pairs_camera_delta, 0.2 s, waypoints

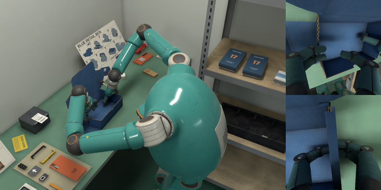R -212 38 1852, -23 63 74, 51 -58 64, 4, tips 0 -11 126, 12 11 130, -12 11 130. L -283 102 1662, 12 49 86, 50 -78 38, 32, tips 0 25 130, 12 -24 131, -12 -24 131. Base. Camera 1201, -1 -78 -63

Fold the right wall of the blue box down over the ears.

R: position x=+0 y=+6 z=+3 rotation rx=+2.5 ry=+1.8 rz=-0.6 grip=-4 thumb thumb_x=+0 thumb_y=+15 thumb_z=-9 index index_x=+0 index_y=-15 index_z=-7 middle middle_x=+0 middle_y=-16 middle_z=-8 | L: position x=-1 y=+3 z=+3 rotation rx=+0.3 ry=+0.3 rz=-0.3 grip=+2 thumb thumb_x=+0 thumb_y=+1 thumb_z=+0 index index_x=+0 index_y=-3 index_z=+2 middle middle_x=+0 middle_y=-2 middle_z=+1 | base forward=+0 left=+0 turn_left=+0.0
